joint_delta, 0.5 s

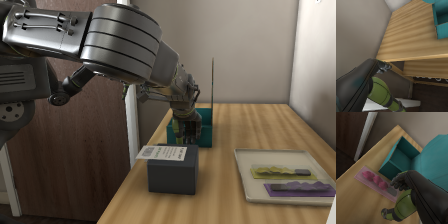R joints 79 65 -104 112 77 -33 -4, 432 -211 35, 1 -1 -100, 60 80 -1, 62, tips 15 8 124, 21 86 125, 4 85 125, -13 86 122, -27 88 109. L joints 16 34 -8 123 28 -94 24, 454 269 94, 0 0 -100, -100 0 0, 96, tips 15 12 123, 21 -106 124, 4 -106 125, -13 -107 122, -28 -104 102. Torso joints 374. Base. Camera 91 -846 347, 41 87 -28, 90 -43 -3

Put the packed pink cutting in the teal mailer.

R498480505491490496518500t500501500i500500500m500500500r500500500l500500500 L500500500501500500500500
